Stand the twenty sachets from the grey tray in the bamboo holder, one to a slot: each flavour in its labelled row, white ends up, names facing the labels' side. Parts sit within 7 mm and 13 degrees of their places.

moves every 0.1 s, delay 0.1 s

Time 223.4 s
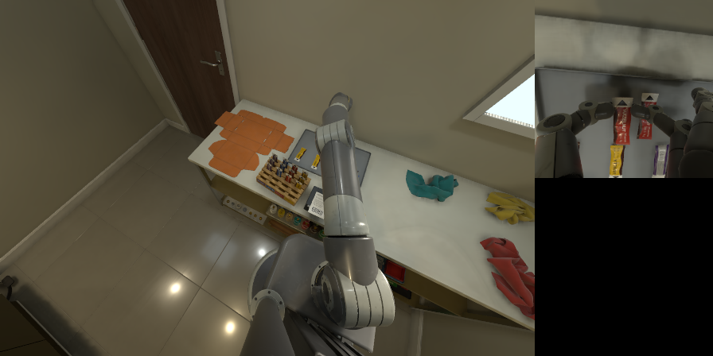C560 R592703433509599510589497454023t500474657i530613666m500520660r470612667e550599341

R488455484510510504500
R487461483512511503500
R485464482514511502500
R483464479516510501500
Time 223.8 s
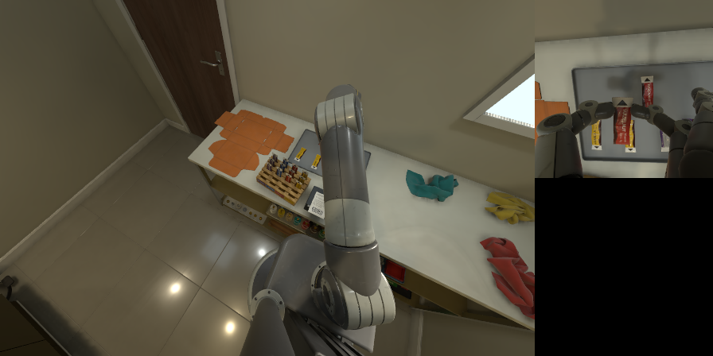C560 R586683427506597525581510442023t500474658i530613666m500520660r470612667e542572331

R480464474516510500500
R477465470516510498500
R474468468516509496500
R471472465515507494500
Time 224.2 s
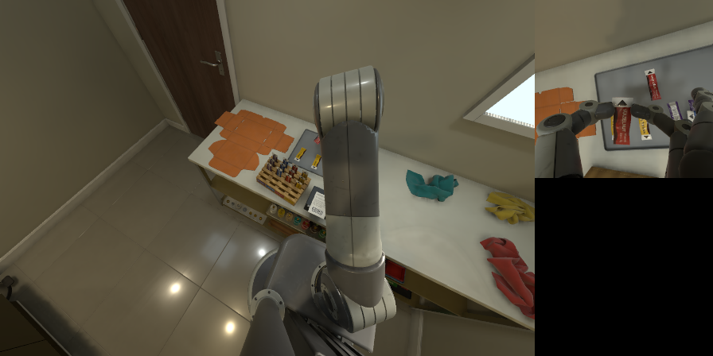C560 R576665415514585551571528435023t500474658i530613666m500520660r470612667e532543307

R469475462514506492500
R467478460513505490500e496473456
R464482458512504488500e484482462
R461487458510502486500e477489468
